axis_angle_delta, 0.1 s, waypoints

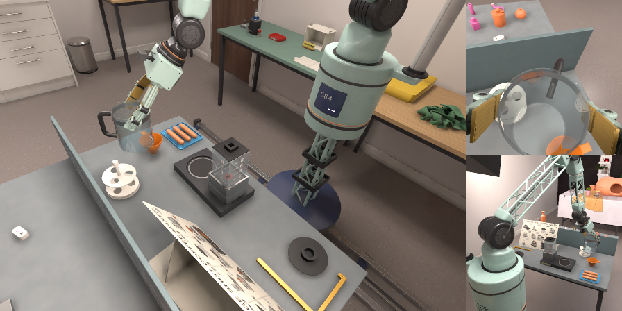R 858 -339 248, 57 -25 -78, -40 -92 0, 121. Camera 1118 428 767, -53 -52 -68, -75 66 7

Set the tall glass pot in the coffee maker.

position: -1.2 1.6 -0.4; rotation: 0.01 0.05 -1.00 4.5; gripper: 11.5
